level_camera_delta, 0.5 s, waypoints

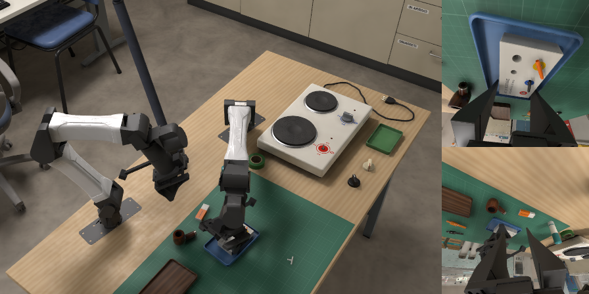R -165 1069 904, 42 91 -4, -8 8 99, 42. L 2 1194 811, -28 91 -30, 72 0 -69, 64. Camera 1212, -1 70 71, 100 2 0

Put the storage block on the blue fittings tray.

R501500499500500500499 L500477501500500500502
